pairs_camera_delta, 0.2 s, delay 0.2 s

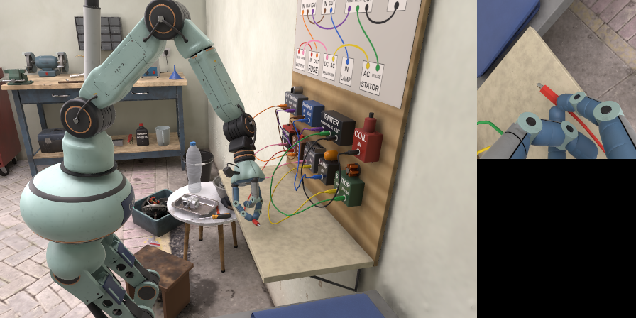R 40 154 916, 15 96 -23, -42 27 86, 14, tips 0 28 103, 7 5 145, -7 5 145. Base. Camera 547, 1 -93 -37

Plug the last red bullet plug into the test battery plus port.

position x=-16 y=-44 z=+49 rotation rx=-4.5 ry=-16.7 rz=+3.5 grip=-14 thumb thumb_x=+0 thumb_y=+0 thumb_z=-2 index index_x=-11 index_y=-2 index_z=-5 middle middle_x=+11 middle_y=-2 middle_z=-5 | base forward=+0 left=+0 turn_left=+0.0
